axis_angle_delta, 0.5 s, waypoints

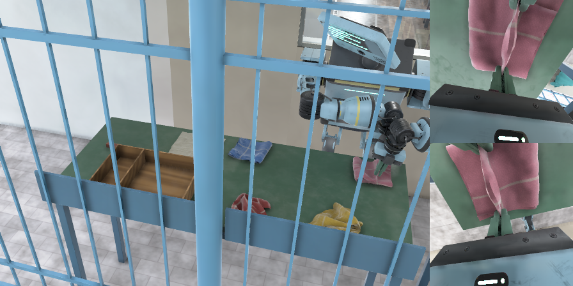R 395 91 48, 5 -7 -100, 3 -100 7, 3. L 507 96 50, 0 -20 -98, -2 98 -20, 3. Base. Camera 2028 -111 1170, -78 -24 -58, -29 96 0

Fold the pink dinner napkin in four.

right position: 0.0 1.4 -2.5; rotation: 0.97 0.20 0.13 0.1; gripper: 0.0
left position: 0.1 1.5 -2.4; rotation: -0.55 -0.60 0.58 0.1; gripper: 0.0
base: 0.0 0.0 0.0
